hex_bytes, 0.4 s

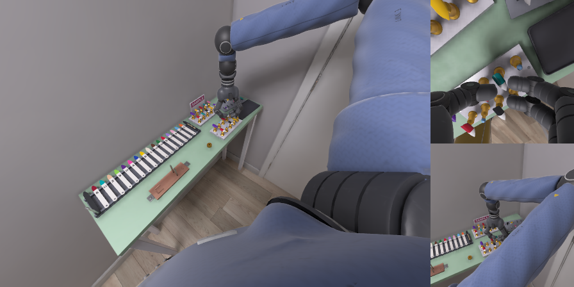R 72 519 631, 8 99 -9, 97 -6 23, 13, tips 0 -19 159, 15 17 160, -15 17 160. Base. Camera 571, 0 77 64, 100 0 0

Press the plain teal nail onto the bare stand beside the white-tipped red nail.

7F48057B1800800800E9B8008008008008008008007EF7FD800800800
